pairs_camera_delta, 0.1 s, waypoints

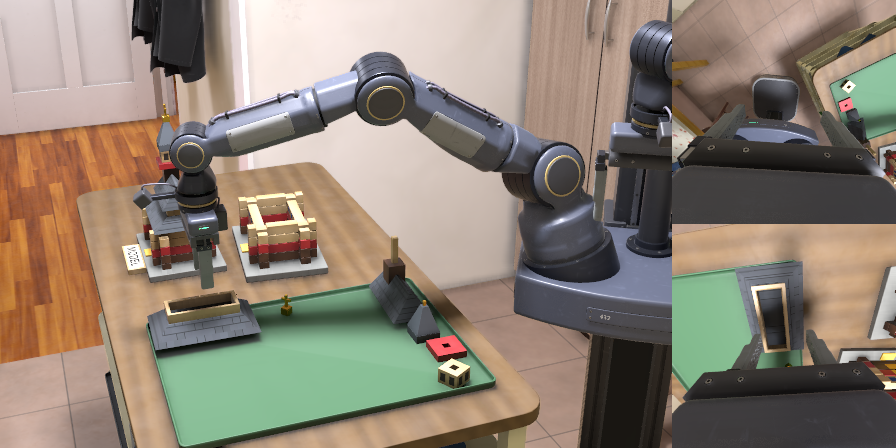R -224 80 1569, 2 91 42, -29 -40 87, 63. L 417 -13 1254, 2 91 42, -97 -9 23, 110. Base. Camera 838, -1 -91 -42

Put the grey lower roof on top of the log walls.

R: position x=-5 y=+26 z=-9 rotation rx=-0.4 ry=-0.6 rz=+0.1 | L: position x=+0 y=-1 z=+1 rotation rx=+0.0 ry=+0.0 rz=+0.1 | base forward=+0 left=+0 turn_left=+0.0
